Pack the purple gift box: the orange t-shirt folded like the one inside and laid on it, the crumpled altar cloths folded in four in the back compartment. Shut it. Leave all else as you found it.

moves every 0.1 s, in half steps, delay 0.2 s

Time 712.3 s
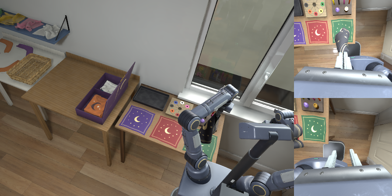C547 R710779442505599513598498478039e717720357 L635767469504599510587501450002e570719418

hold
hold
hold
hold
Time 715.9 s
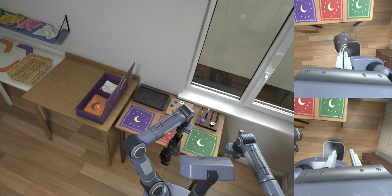C547 R641779401505599513597498477039e648720316 L567767429504599510586501449002e501719378

B500521500
B500525500
B500529500
B500533500
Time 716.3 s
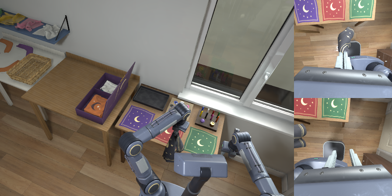C547 R633779404505599513597498477039e640720319 L559767432504599510586501449002e493719381

B500536500
B499540500
B499545500
B500549500
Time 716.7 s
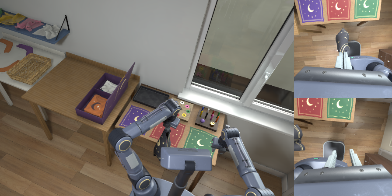C547 R620779410505599513597498477039e627720324 L545767438504599510586501449002e479719387

B500552500
B500555500
B499558500
B499562500
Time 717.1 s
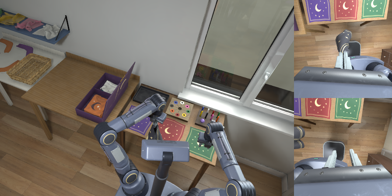C547 R600779418505599513597498477039e607720333 L525767446504599510586501449002e460719395

B499563500
B500566500
B500568500
B500570500
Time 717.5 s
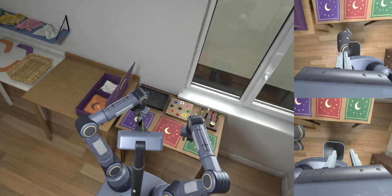C547 R575779428505599513597498477039e582720343 L501767456505599510586501449002e435719405

B499572500
B499574501
B500576500
B500577500
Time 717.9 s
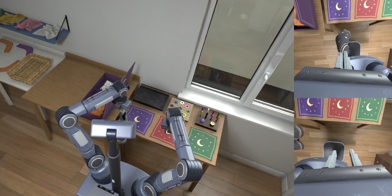C547 R547779439505599513597498477039e554720354 L473767467504599510586501449002e407719417

B500578500
B499580500
B499580500
B499579500
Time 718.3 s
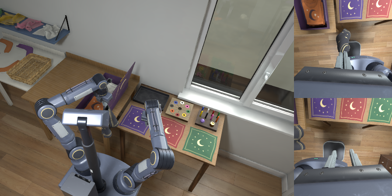C547 R517779452505599513597498477039e524720367 L443767480504599510586501449002e377719429

B500579500
B500577500
B500576500
B499577500
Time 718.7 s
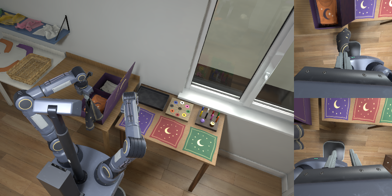C547 R486779465505599513597498477039e494720379 L412767493505599510586501449002e346719442

B499577500
B499573500
B500573500
B500571500
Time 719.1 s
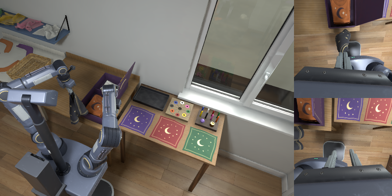C547 R457779477505599513597498477039e464720391 L383767504505599510586501449002e317719454

B500569500
B499564500
B499562500
B500560500
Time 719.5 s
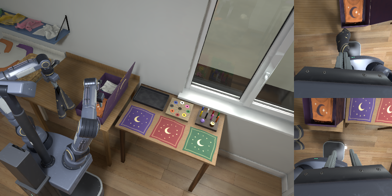C547 R430779488506599513597498477039e438720402 L356767516505599510586501449002e290719465

B500556500
B500553500
B499550500
B500548500
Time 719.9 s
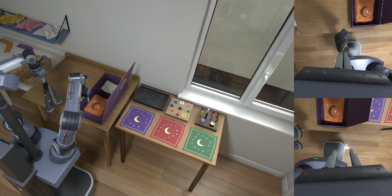C547 R408779497505599513597498477039e415720412 L334767525505599510586501449002e268719474

B500543500
B500540500
B499535500
B500530500
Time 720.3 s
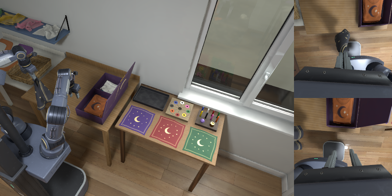C547 R391779504505599513597498477039e398720419 L316767532505599510586501449002e251719481

B500526500
B500522500
B500518500
B500514500
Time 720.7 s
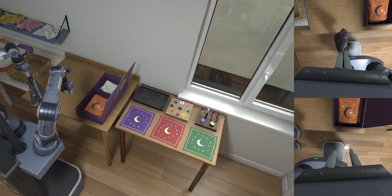C547 R380779509505599513597498477039e387720423 L306767536505599510586501449002e240719486

B500510500
hold
B502503500
B509507500
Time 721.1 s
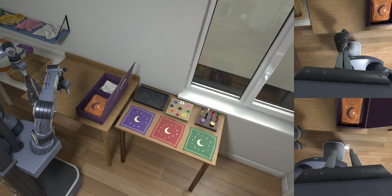C547 R376779510505599513597498477039e383720425 L302767538505599510586501449002e236719487

B519515500
B528522500
B536528500
B543532500
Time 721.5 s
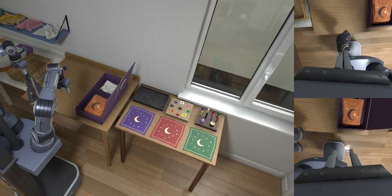C547 R374779518505599513597498477039e381720433 L300766546504599510586501449002e234719496

B549537499
B551539499
B553541500
B555541500
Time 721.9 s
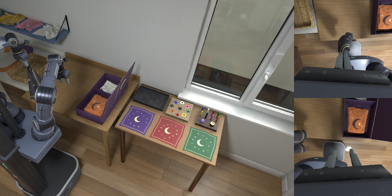C547 R368779542505599513597498477039e375720457 L294767570504599510586501449002e228719519

B554541499
B550538499
B543533500
B537529500
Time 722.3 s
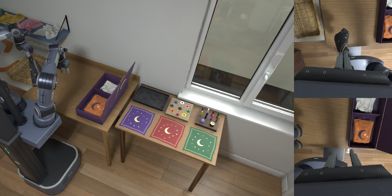C547 R361779570505599513597498477039e368720483 L287767598505599509586501449002e221719546

B529522500
B521515500
B511508500
hold
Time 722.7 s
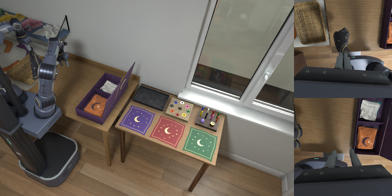C547 R357779585506599513597497477039e364720499 L282767613505599509586501449002e217719562

hold
hold
hold
hold
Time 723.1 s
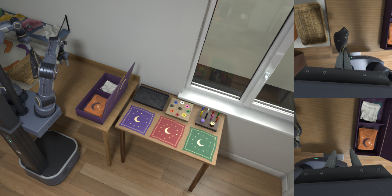C547 R357779585505599513597498477039e364720500 L283767613505599510586501449002e216719563

hold
hold
hold
hold
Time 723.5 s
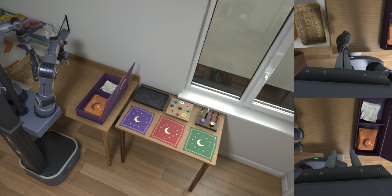C547 R357779586505599513597498477039e364720500 L283767614505599510586501449002e217719563

hold
hold
hold
hold
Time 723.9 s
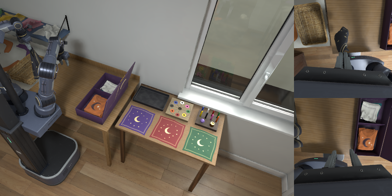C547 R357779586505599513597498477039e364720500 L283767614505599510586501449002e217719563

hold
hold
hold
hold
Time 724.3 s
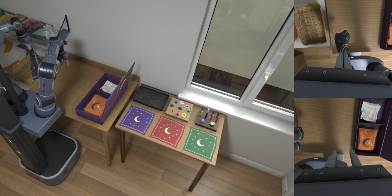C547 R357779586505599513597498477039e364720500 L283767614505599510586501449002e217719563

hold
hold
hold
hold
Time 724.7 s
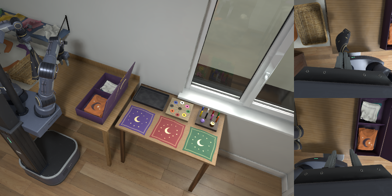C547 R357779586505599513597498477039e364720500 L283767614505599510586501449002e217719563

hold
hold
hold
hold
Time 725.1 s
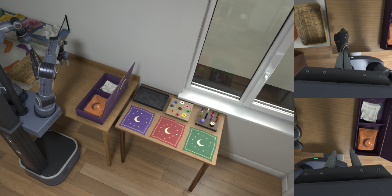C547 R357779586505599513597498477039e364720500 L283767614505599510586501449002e217719563

hold
hold
hold
R494506508504498500500 L502498502500498500500
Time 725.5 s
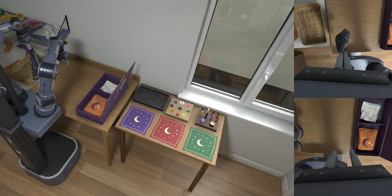C547 R357779586505599513597498477039e364720500 L283767614505599510586501449002e217719563

R489512515508496501500 L505498508500496500500
R485516521510494499500 L509498511500494500500
R484518525512494499500 L511498513500492500500
R482520525512494501500 L511498513500492500500
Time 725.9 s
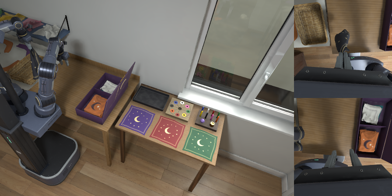C547 R355781589505598517598498479039e363720501 L284767615504599510587501451002e218719564

R480520527514492501500 L511498515500492500500
R480522529514492499500 L511498515502492500500
R480522531516492499500 L511498517502492500500
R478524531516492499500 L513498517500490500500
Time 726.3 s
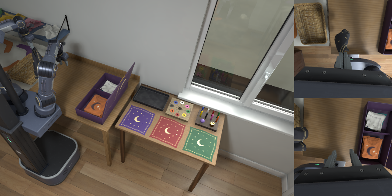C547 R351786595504596527599500484039e362719503 L286766619503599510590501456002e222718567

R478522531516490501497 L515498517500490500500
R478522533518490501500 L515498519500490500500
R480524533518490499500 L515498521502490498500
R480522533518490499500 L515498519500488498500
